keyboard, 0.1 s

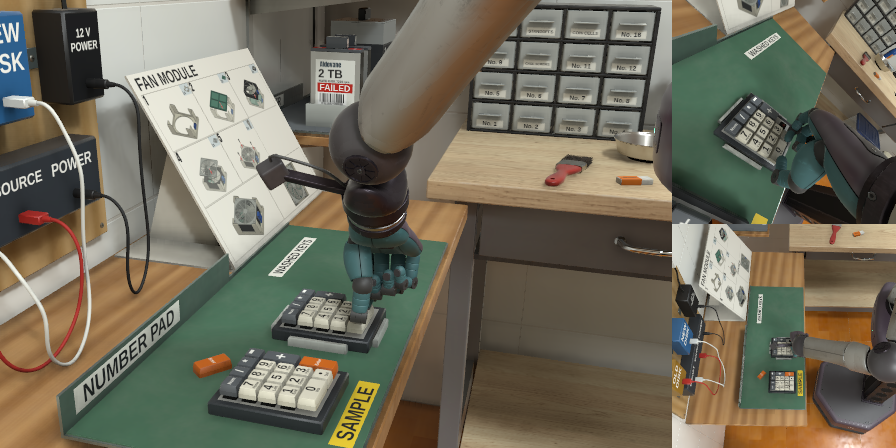R 37 362 730, -3 99 -12, 22 12 97, 13, tips 17 26 106, 17 65 108, 7 43 74, -9 40 65, -22 39 59. Base. Camera 398, 0 33 95, 100 -1 0

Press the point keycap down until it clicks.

> a10 r2 s5 i1 q1 z5
